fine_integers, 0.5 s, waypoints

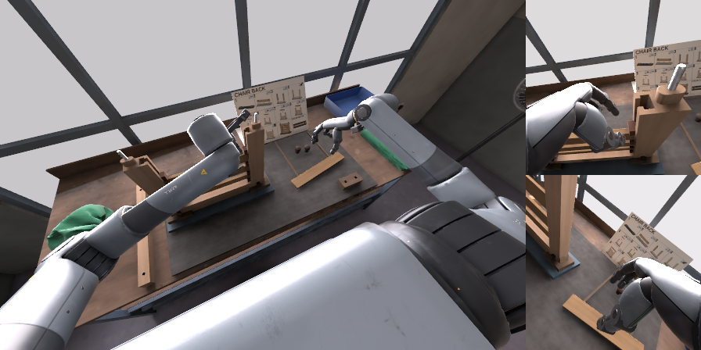R 466 -447 247, -9 13 -99, 96 29 -5, 67, tips 17 5 124, 27 89 125, 6 90 125, -13 40 67. L 536 -112 310, 4 -44 -90, -96 -28 9, 19, tips 16 -21 124, 26 -70 125, 6 -44 72, -13 -41 65. Base. Head -24 55. Camera 116 -29 742, 52 -23 -82, -41 -91 0
46575,-44656,24685,-17834,-23987,-749,6723,1708,544,12363,2739,8871,12472,560,8963,12459,-1309,4012,6706,53573,-11223,30995,22303,-16374,4343,1929,1643,-2134,12371,2562,-7014,12518,560,-4413,7213,-1317,-4050,6490,0,0,0,-4177,9598

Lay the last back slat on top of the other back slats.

49537,-51433,7771,-20287,-24458,164,6749,1713,486,12361,2746,8846,12482,560,8922,12465,-1310,4015,6733,53631,-10942,31319,22310,-16370,4311,1830,1637,-2182,12376,2553,-6946,12517,560,-4392,7502,-1319,-4048,6617,0,-1,0,-4173,9596
